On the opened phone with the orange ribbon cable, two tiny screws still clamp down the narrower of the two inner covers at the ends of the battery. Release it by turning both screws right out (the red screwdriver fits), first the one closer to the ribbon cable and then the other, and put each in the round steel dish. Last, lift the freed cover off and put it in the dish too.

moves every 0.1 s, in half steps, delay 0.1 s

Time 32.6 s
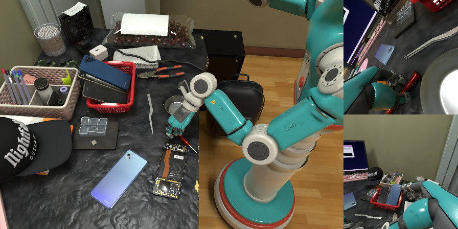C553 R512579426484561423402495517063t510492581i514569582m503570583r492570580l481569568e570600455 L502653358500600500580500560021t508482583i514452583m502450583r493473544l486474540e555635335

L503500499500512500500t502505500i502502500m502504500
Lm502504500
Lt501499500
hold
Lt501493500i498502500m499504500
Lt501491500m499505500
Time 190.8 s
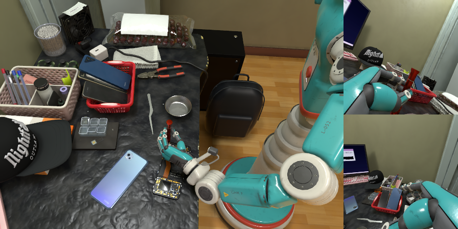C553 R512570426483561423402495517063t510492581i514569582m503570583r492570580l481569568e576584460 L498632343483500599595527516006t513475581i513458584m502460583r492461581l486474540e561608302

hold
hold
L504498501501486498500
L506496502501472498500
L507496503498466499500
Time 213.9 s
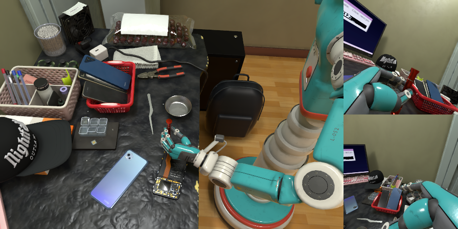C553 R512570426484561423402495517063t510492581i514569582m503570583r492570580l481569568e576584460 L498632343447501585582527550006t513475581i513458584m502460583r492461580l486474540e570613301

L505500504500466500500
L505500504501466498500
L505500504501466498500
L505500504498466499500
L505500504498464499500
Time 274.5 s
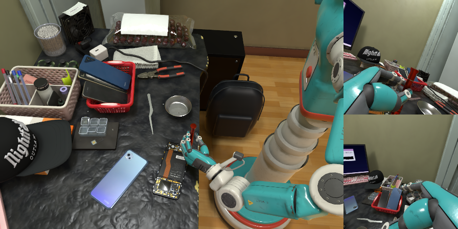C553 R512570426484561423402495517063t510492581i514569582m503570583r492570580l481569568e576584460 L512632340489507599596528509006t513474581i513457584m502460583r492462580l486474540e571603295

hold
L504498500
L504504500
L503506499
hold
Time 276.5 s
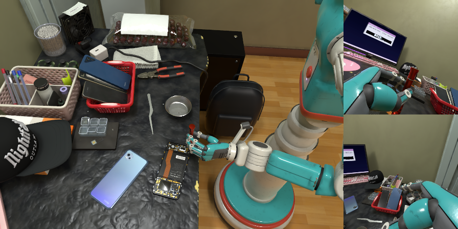C553 R512570426484561423402495517063t510492581i514569582m503570583r492570580l481569568e576584460 L512633341420507560559528575006t513474581i513457584m502460583r492462580l486474540e596624311

L502502501500480500500
hold
hold
L504500501500486500500
L503500503500472500500
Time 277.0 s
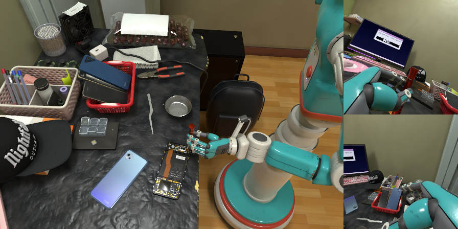C553 R512570426484561423402495517063t510492581i514569582m503570583r492570580l481569568e576584460 L512633341415507552552528581006t513474581i513457584m502460583r492462580l486474540e598628316

L503500503500466500500
L503500503500466500500e497518548
L503500503501466498500e490514539
L503500503501466498500e483514534
L501500503500466500500e477514532
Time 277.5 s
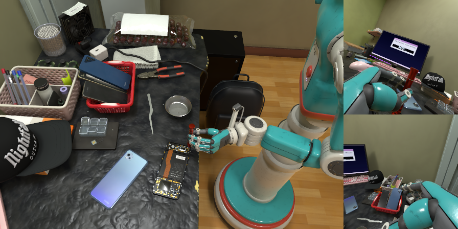C553 R512570426484561423402495517063t510492581i514569582m503570583r492570580l481569568e576584460 L512633341402508521522528593006t513474581i513457584m502459583r492462580l486474540e597632328

L501500503501466503500e473512531
L501500503502466501500e470510529
L501500503500466500500e467508530
L499500502500466500500e465506530
L500500500500466500500e463504529
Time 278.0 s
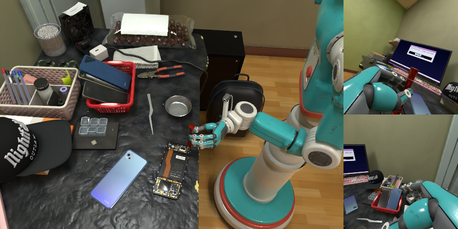C553 R512570426484561423402495517063t510492581i514569582m503570583r492570580l481569568e576584460 L511633341401507489492528596006t513474581i513457584m502459583r492462580l486474540e589635335

L500500500500466500500e461502528
L500500500500468500500e462500526
L500500500500480500500
hold
hold
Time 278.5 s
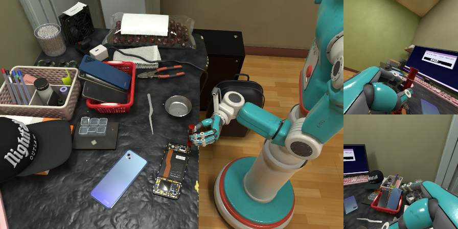C553 R512570427484561423402495517063t510492581i514569582m503570583r492570580l481569568e576584460 L511633342404507471474529592006t513474581i513457584m502459583r492462580l486474540e583635340

hold
L501492498
L501486498502502501500e490500488
L501484496502514501500e494498466
L504486495500530500500
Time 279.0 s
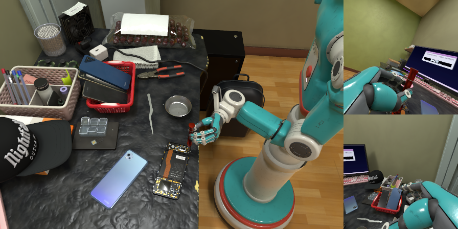C553 R512570426484561422402495517063t510492581i514569582m503570583r492570580l481569568e576584460 L511630341403507478481528594006t513474581i513457584m502459583r492462580l486474540e582635337

L507492494500548500500
L507496492499564502500
L506498489499574502500
L504498489500582500500
L504498491500584500500
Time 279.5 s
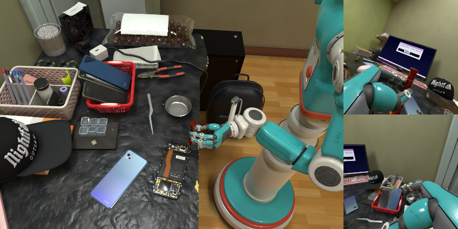C553 R512570426484561423402495517063t510492581i514569582m503570583r492570580l481569568e576584460 L512629341406506534534528590006t513474581i513457584m502459583r492462580l486474540e589626312

L504500491500584500500
L501500492500584500500
L498500493500584500500
L498502493500582500500
L498502493500576500500
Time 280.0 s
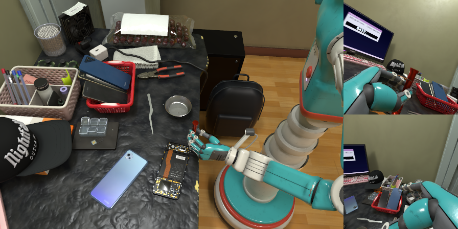C553 R512570426484561423402495517063t510492581i514569582m503570583r492570580l481569568e576584460 L513630341456507590587529540006t513474581i513457584m502459583r492462580l486474540e578604293

L498502495501560498500
L499502497501544498500
L502500501501524498500
hold
hold
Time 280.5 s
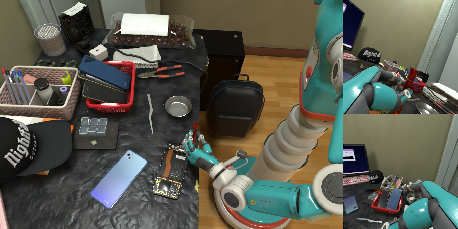C553 R512570426484561423402495517063t510492581i514569582m503570583r492570580l481569568e576584460 L513631340489507599596528509006t513474581i513457584m502459583r492462580l486474540e571601293

hold
L500500500
L496502500
L496504500
L498504499
L500504500
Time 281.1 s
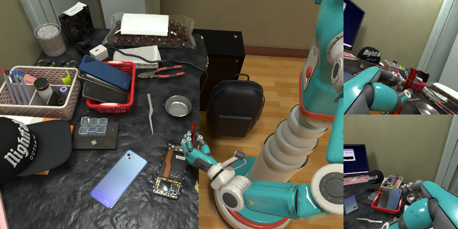C553 R512570426484561423402495517063t510492581i514569582m503570583r492570580l481569568e576584460 L512632340488507599596528509006t513474581i513457584m502459583r492462580l486474540e571603294

L502506501
hold
hold
hold
L502496501
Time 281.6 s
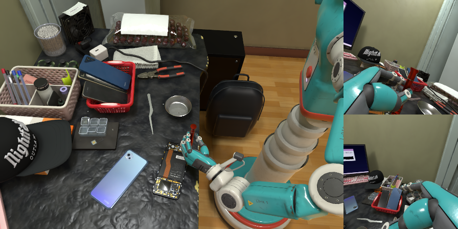C553 R512570426484561423402495517063t510492581i514569582m503570583r492570580l481569568e576584460 L512632340488507599596528509006t513474581i513457584m502459583r492462580l486474540e570603295

L504492500
L503494499
L503498499
L502502501
L504504501
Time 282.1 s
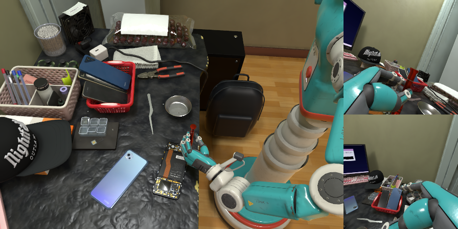C553 R512570426484561423402495517063t510492581i514569582m503570583r492570580l481569568e576584460 L512632339488507599596528509006t513474581i513457584m502459583r492462580l486474540e570603295

hold
hold
hold
L503500499500486500500
L504500500500470500500
L508500501498464499500
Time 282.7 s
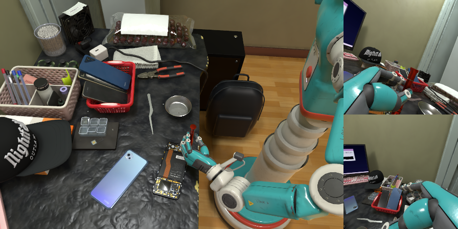C553 R512570426484561423402495517063t510492581i514569582m503570583r492570580l481569568e576584460 L512632339478506597594528519006t513474581i513457584m502459583r492462580l486474540e573603294

L507500503498464499500
L505500504500464500500
L506500502500462500500
L506500502500462500500
L505500504500464500500e538540523
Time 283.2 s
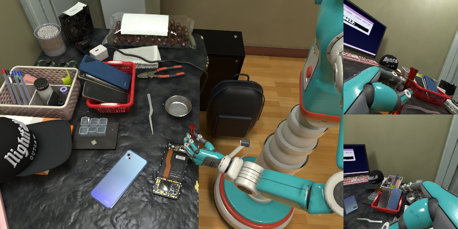C553 R512570426484561423402495517063t510492581i514569582m503570583r492570580l481569568e576584460 L512632340450507587584528546006t513474581i513457584m502459583r492462580l486474540e583610296

L505500504500464500500
L505500504501462498500
L505500504501462498500
L505500504500464500500
L503500503500464500500
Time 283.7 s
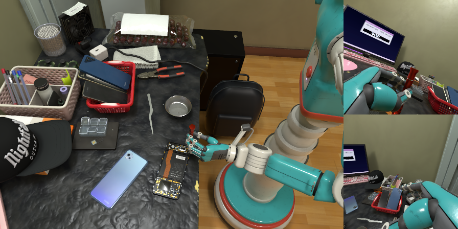C553 R512570426484561423402495517063t510492581i514569582m503570583r492570580l481569568e576584460 L512632340423507563562528573006t513474581i513457584m502459584r492462580l486474540e592621306

L503500503500464500500
L503500503500464500500
L502500505500462500500
L502502505500462500500
L503500503500464500500
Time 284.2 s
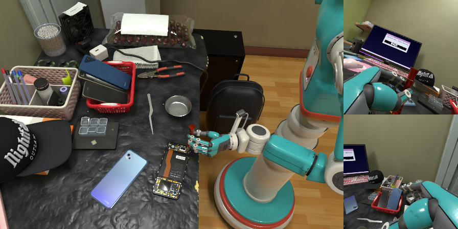C553 R512570426484561423402495517063t510492581i514569582m503570583r492570580l481569568e576584460 L512632341407507537537528589006t513474581i513457584m502459584r492462580l486474540e595630320

L501500503500464500500
L501500503500464500500e483518551
L501500503500464500500e475514542
L501500503500464500500e469512537
L499500502500462500500e465510536
